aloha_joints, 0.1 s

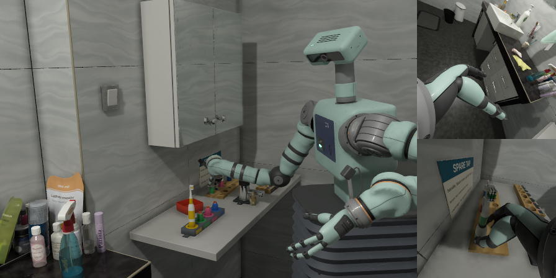R joints 24 14 25 80 -8 -108 157, 448 -559 821, 41 -41 -82, -71 -70 0, 22, tips 13 15 105, 13 63 106, 5 37 62. L joints -58 56 49 132 97 -38 96, 295 456 1034, 64 -68 -37, -52 -73 45, 81, tips 13 10 103, 18 -89 104, 3 -89 105. Torso joints 276. Base. Camera 510 1225 1401, -3 -98 -19, -100 3 -3
[-1.005, 0.980, 0.848, 2.297, 1.700, -0.665, 1.669, 1.00, 0.013, 0.010, 0.103, 0.018, -0.089, 0.104, 0.003, -0.089, 0.105, 0.423, 0.242, 0.435, 1.391, -0.138, -1.888, 2.745, 0.27, 0.013, 0.015, 0.105, 0.013, 0.063, 0.106, 0.005, 0.037, 0.062, 0.276, 0.000, 0.000, 0.000]

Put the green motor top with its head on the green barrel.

[-1.005, 0.980, 0.847, 2.297, 1.700, -0.665, 1.669, 1.00, 0.013, 0.010, 0.103, 0.018, -0.089, 0.104, 0.003, -0.089, 0.105, 0.424, 0.246, 0.431, 1.375, -0.140, -1.873, 2.748, 0.27, 0.013, 0.015, 0.105, 0.012, 0.063, 0.106, 0.005, 0.037, 0.062, 0.276, 0.000, 0.000, 0.000]
